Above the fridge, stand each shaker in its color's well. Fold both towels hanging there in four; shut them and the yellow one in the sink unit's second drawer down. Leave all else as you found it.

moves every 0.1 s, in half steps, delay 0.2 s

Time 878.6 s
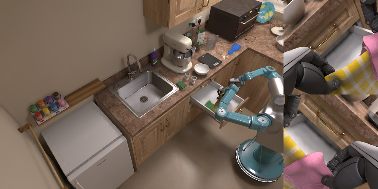C549 R705892603497600491431504572004t516539623i522558625m505558624e790858619 L675892579508600501556496417002t518458623i522442625m504440624e644857498

R498478484501498498500 L498478484
R498480484 L498480484498500499500
R498480484 L498480484
R498480484 L496480483
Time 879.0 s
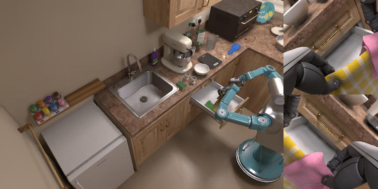C549 R705888601498600492431504572004t516539623i522558625m505558624e788855618 L675888576508600501556496417002t518458623i522442625m504440624e643855496

R495484482 L495484482
R490488482 L490490482
R487494480 L487494480
R485496479 L485496479
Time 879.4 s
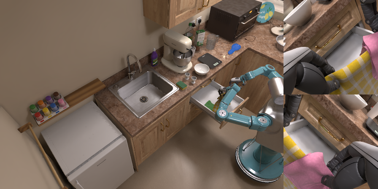C549 R704884597498600492430504572004t516539623i522558625m505558624e786852617 L674884572509600501556496417002t518458623i522442625m504440624e642853493

R486496477 L486498477
R487496480 L488498478
R487498480 L487496480
R489498484 L489496484
